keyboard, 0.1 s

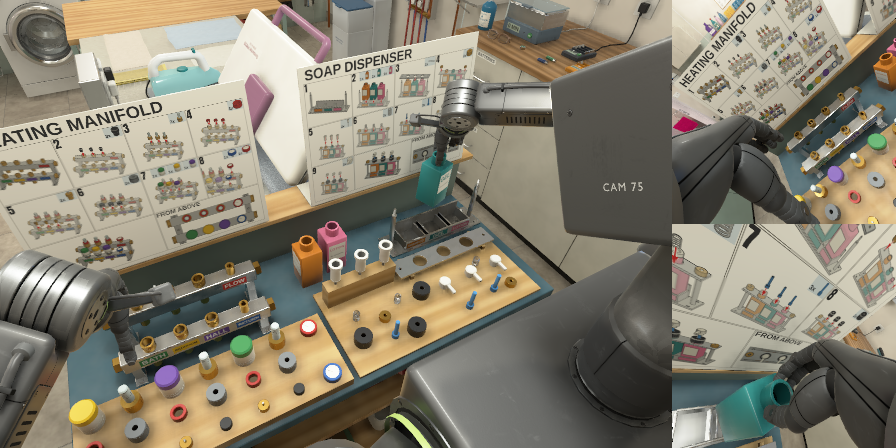R 234 546 789, -1 100 0, 21 1 98, 23, tips 13 20 105, 20 56 105, 4 56 105, -8 35 47, -18 35 43. L -260 462 299, 0 100 0, 45 0 -89, 81, tips 13 10 103, 18 -89 104, 3 -90 105, -11 -90 102, -24 -88 86. Base. Camera 794, 1 69 72, 100 -1 0

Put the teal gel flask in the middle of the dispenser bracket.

R> d4 f9 w2 e2 x15
